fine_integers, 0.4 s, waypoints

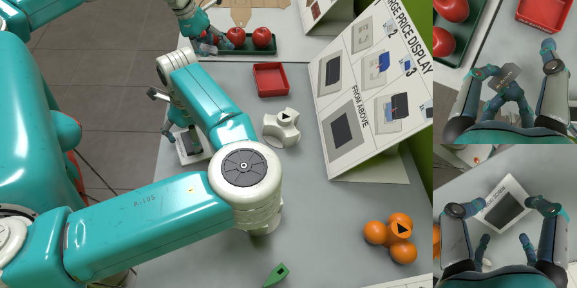R 393 -35 56, 5 3 -100, 99 -16 4, 79, tips 0 -46 123, 47 0 123, 0 46 123, -47 0 123. L 550 182 113, 37 -8 -92, 61 -72 31, 43, tips 0 74 123, 18 0 124, 0 17 79, -18 0 124. Camera 236 -492 667, 26 53 -81, 89 -46 -1
39336,-3483,5635,23784,20346,869,7890,0,-4597,12283,4728,0,12274,0,4632,12282,-4746,0,12295,54985,18206,11343,26897,10465,4794,4314,0,7392,12278,1796,0,12424,0,1739,7949,-1793,0,12422

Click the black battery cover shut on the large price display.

39281,-3610,13817,23470,20049,4320,7996,0,-4604,12283,4621,0,12274,0,4700,12252,-4639,0,12295,54978,18211,11366,26894,10465,4800,4309,0,7337,12281,-74,0,11450,0,1746,7922,84,0,11445
